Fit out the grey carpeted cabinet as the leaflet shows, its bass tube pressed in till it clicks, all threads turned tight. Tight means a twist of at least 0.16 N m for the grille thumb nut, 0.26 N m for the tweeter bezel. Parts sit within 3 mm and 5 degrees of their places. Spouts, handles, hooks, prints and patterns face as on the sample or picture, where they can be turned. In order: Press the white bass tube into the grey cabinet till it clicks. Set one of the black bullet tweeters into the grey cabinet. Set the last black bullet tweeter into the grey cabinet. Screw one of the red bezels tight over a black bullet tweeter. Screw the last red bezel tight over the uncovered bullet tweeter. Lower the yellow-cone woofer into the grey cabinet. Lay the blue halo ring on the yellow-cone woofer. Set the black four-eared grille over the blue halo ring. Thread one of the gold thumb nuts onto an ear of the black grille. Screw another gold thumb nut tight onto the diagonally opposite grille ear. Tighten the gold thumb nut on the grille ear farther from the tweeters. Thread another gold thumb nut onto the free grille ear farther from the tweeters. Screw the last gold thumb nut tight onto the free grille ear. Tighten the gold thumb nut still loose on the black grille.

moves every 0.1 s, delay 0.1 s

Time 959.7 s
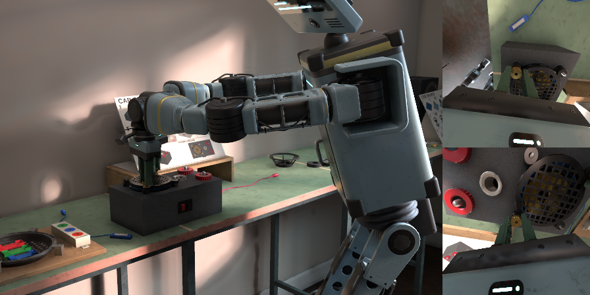C513 R446613654500600499448499415022e510553697 L445612617500600500459500591022e503557567

R500501501501552499500 L501501500499551499500
R500501502501552499500 L501501500499552499500
R500501502501552499500 L501501500499552499500
R500501502501552499500 L501501499499552499500
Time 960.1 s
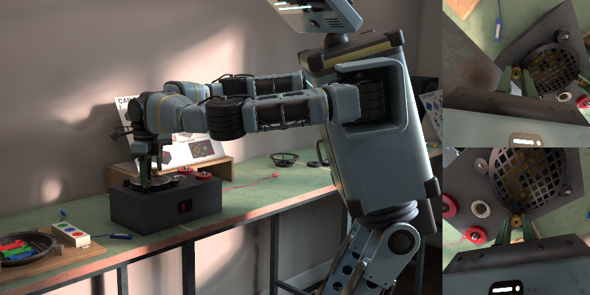C513 R446613654500600499403499475022e510554697 L445612617500600500533500594022e503556567

R501501502501552498500 L501501499499552499500
R501501502501552498500 L501501499499552500500
R501501502501548498500 L501501499499548500500
R501501502501530498500 L501501499499530500500
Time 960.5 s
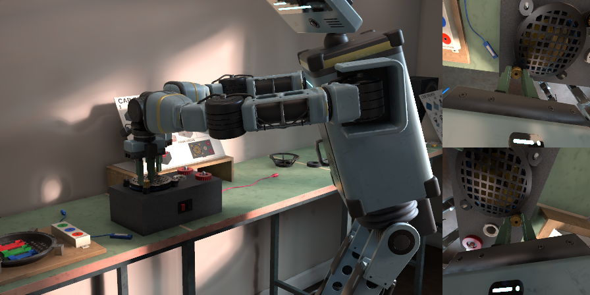C513 R446613654499600499412500547022e510554698 L445612617500600500589500546022e503555566

R501501502501512499500 L500501499499511500500
R501501502501502499500
hold
hold
R501500502500491499510 L501500499500492500510
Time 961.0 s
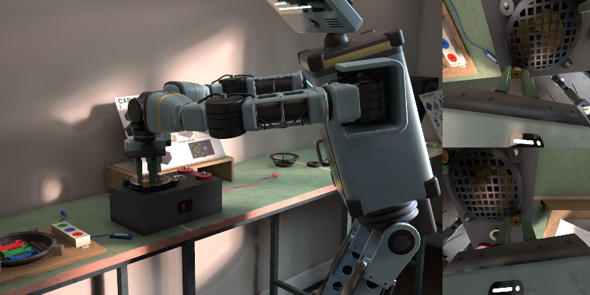C513 R446613654499600499417500556022e510554697 L445612617500600500593500537022e503555566

R501500502500481499500 L501500499500481500500
R501499500500467500500 L500500500500467500500
R501499499500455501500 L500500501500455500500
R500500500500449501500 L500500500500449500500
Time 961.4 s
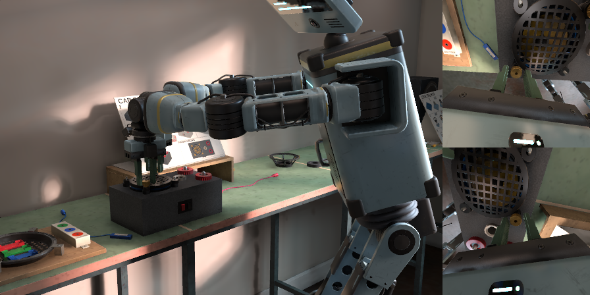C513 R446613654500600499403500524032e510554697 L445612617500600500574500567032e503555566

R500500500500448501500 L500500500500448500500
R500500499499448501500 L500500500500448500500
R500500500499448500500 L500500500500448500500
R500500500500449500500 L500500500500449500500
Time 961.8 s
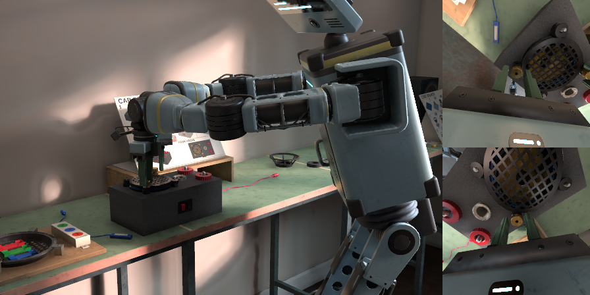C513 R446613654500600499414500449032e510553697 L445612617500600500506500600032e503556566

R500500499500449501500 L500500500500449501500
R500500500499448501500 L500500500500448501500
R500500501499448501500 L500500500500448500500
R500500500499448501500 L500501500500449500500
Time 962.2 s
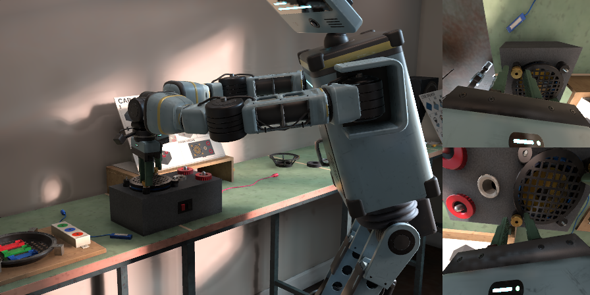C513 R446613654500600500473500404032e510553697 L445612617500600500436500576032e503557566

R500501500499448500500 L500501500500448500500
R500501500500448500500 L500500500500448500500
R500500500500448501500 L500500500500448500500
R500500500499448501500 L500500500500448500500
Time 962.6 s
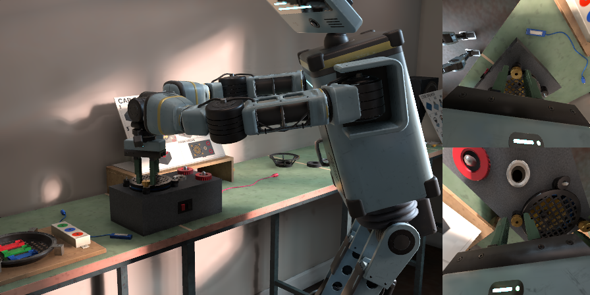C513 R446613654500600500548500412032e510553697 L445612617500600500401500510032e504558567

R500500500499452501500 L500500500500452500500e501507501
R500500500500470500500 L500500500500470501500
R500500500500489500500 L500501500500489500500
hold
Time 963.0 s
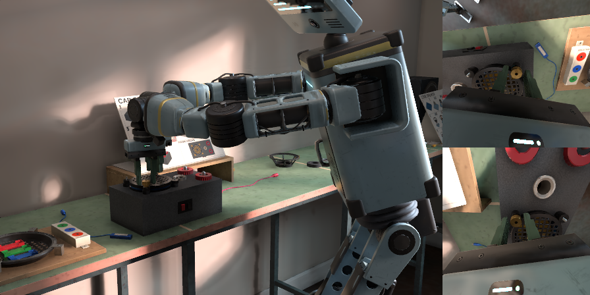C513 R446613654500600500587500450032e510553697 L445612617500600500410500456032e504560567

hold
R500501500500509500468 L501501500500509500468
R500501500500519500500 L500501500500519500500
R500501500500533499500 L500501500500533500500
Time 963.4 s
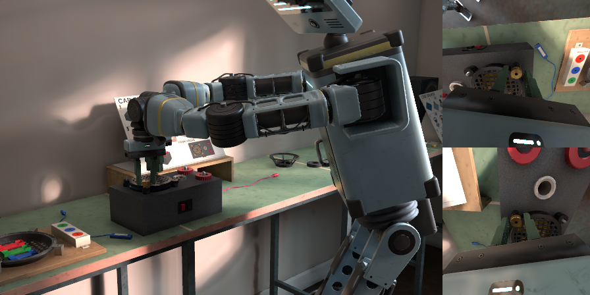C513 R446613654500600500582500443023e510553698 L445612617500600500407500464024e504560567

R500501500500545499500 L500500500500545500500
R500501500501551499500 L500501500500551500500
R500501500501551499500 L500501500500551500500
R500501501501552499500 L501501500500552499500
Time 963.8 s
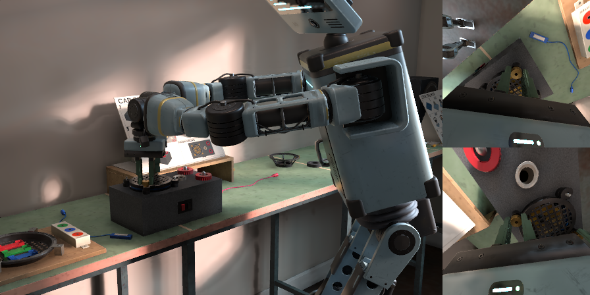C513 R446613654500600500531500405022e510553697 L445612617500600500404500528022e504558567

R500501501500552499500 L501501500499552499500
R500501501501552499500 L501501500499552499500
R500501501501552499500 L501501500499551499500
R500501501501552499500 L501501500500552499500
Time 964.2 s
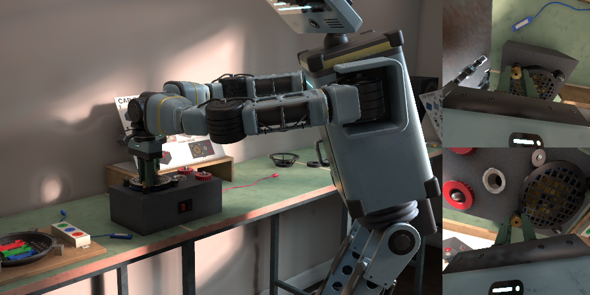C513 R446613654500600500456500410022e510553697 L445612617500600500450500587022e503557567

R500501501501549499500 L501501500500549499500
R500501502501537499500 L501501500500537500500
R500501502501525499500 L501500500499525500500
R500501502501519499500 L501500500499519499500
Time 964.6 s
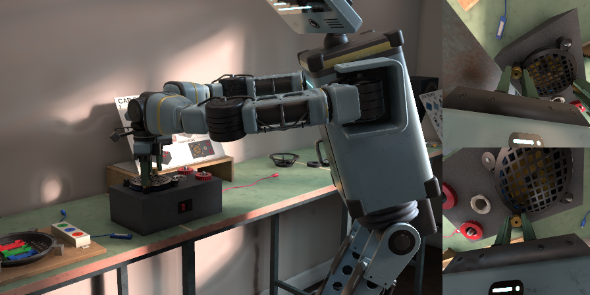C513 R446613654500600499412499452022e510554697 L445613617499600500510500599022e503556566

R500501502501518499500 L501500499499517499500
R500501502501517499500 L501500499500517500500
R500501502501519499500 L501500499500519500500
R501501502501531499500 L501501499499531499500
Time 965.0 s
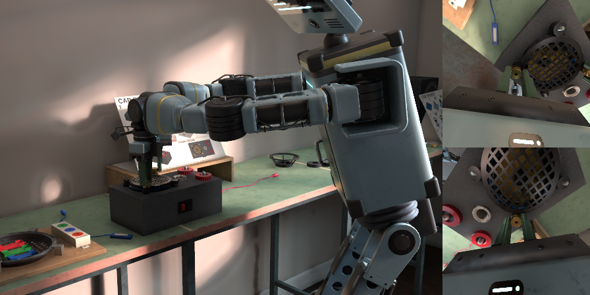C513 R446613654500600499403500477022e510554697 L445613617499600500536500593022e503556566

R501501502501544499500 L501501500499544499500
R501501502501551499500 L501501499499550499500
R501501502501548498500 L501501499499548500500
R501501502501531498500 L500501499499531500500
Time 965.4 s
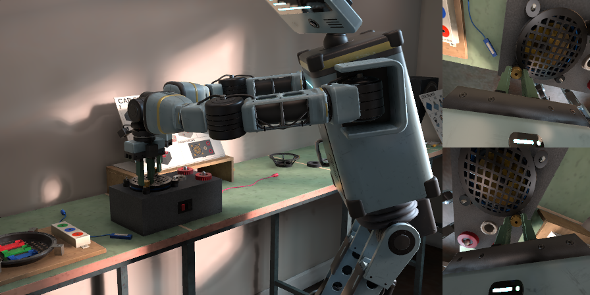C513 R446613654499600499408499540022e510554698 L445613617500600500584500554022e503555566

hold
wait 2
R500500500500500500500 L500500499500500500500
hold
hold
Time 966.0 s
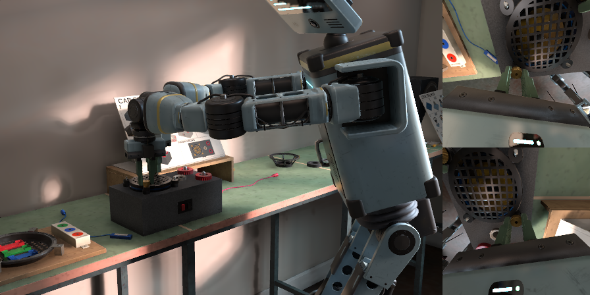C513 R446613654499600499417500556022e510554697 L445613617500600500593500537022e503555566

hold
R501500501500491499510 L500500500500492500510
R501500502500481499500 L500500500500481500500
R501500501500467500500 L500500500500467500500
R500500501500455501500 L500500500500455500500
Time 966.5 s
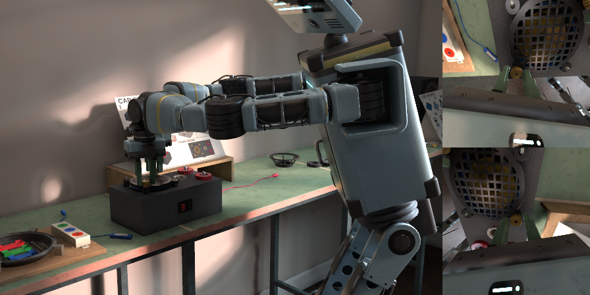C513 R446613654500600500408501539032e510554697 L445613617500600500584500554032e503555566

R500500500499450501500 L500500500500449500500
R500500500499449500500 L500500500500448500500
R500500499499448500500 L500500500500449500500
R500500499499447501500 L501500500500448500500
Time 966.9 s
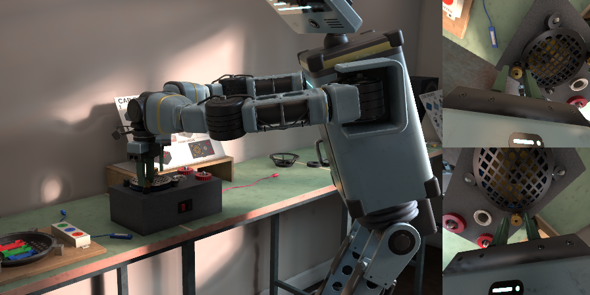C513 R446613654501600500406500467032e510554697 L445613617500600500526500597032e503556567

R500501500500448501500 L500500500500448501500
R500501501500449501500 L500500500500449501500
R500500499499449501500 L500500500500449500500
R500500500499449501500 L500500500500448500500
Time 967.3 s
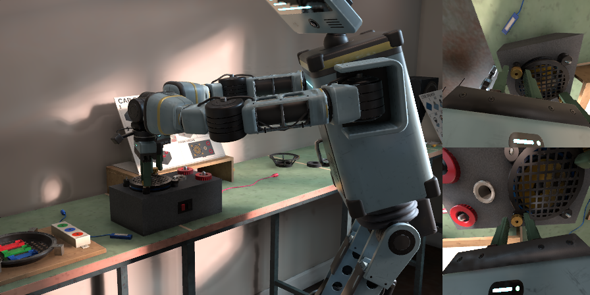C513 R446613654500600500455500411032e510553697 L445612617500600500452500588032e503557566

R500500500499448501500 L500500501500448500500
R500500500499448500500 L500500501500449500500
R500500500500448500500 L500501500500449500500
R500500500500448501500 L500501499500448500500
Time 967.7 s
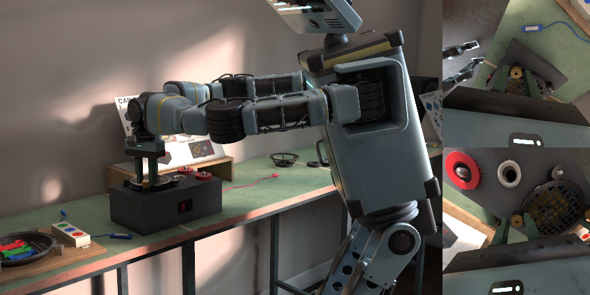C513 R446613654501600499529499404032e510553697 L445612617500600500405500530032e503558567

R500500500499448501500 L500500499500448501500
R500500500499452501500 L500499500500452501500
R500500500500470500500 L500500500500470500500
R500500500500489500500 L500501500500488500500
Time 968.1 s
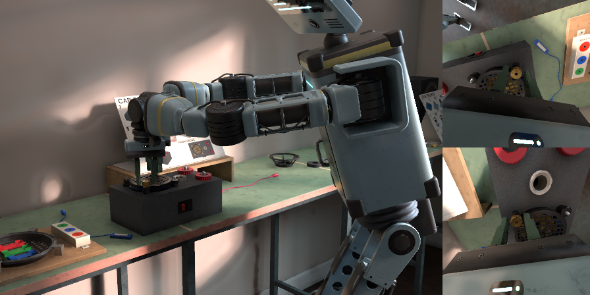C513 R446613654500600500585500447032e510553697 L445612617500600500408500460032e504559567

hold
L500500500
R500500500500501500468 L500500500500502500468
R500501500500508500500 L500500500500509500500
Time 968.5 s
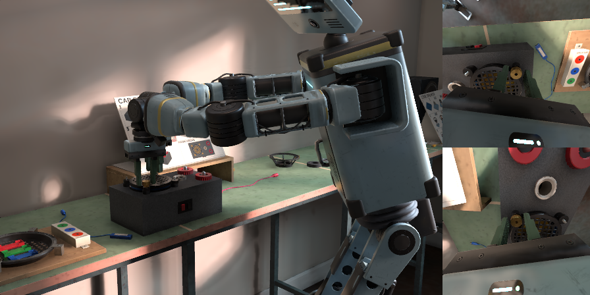C513 R446613654500600500587500450029e510553697 L445613617500600499410500456032e504559567

R500501500500518500500 L500500500500518500500
R500501500500533499500 L500500500500532499500
R500501500501545499500 L500500500500545499500
R500501500501550499500 L500500500500551500500
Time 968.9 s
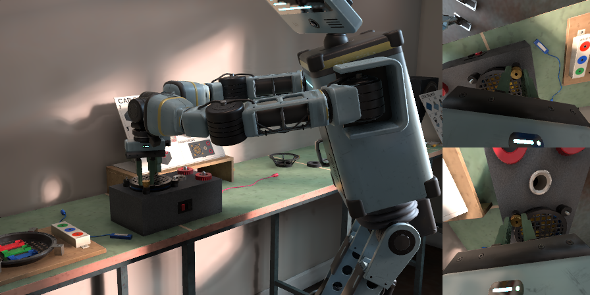C513 R446613654500600500564500423022e510553697 L445613617500600500400500490022e504558567

R500501500500549499500 L500500500500550500500
R500501501500538500500 L500500500500538500500
R500501501500525500500 L500500500500524500500
R500501501500519499500 L501500500500518500500
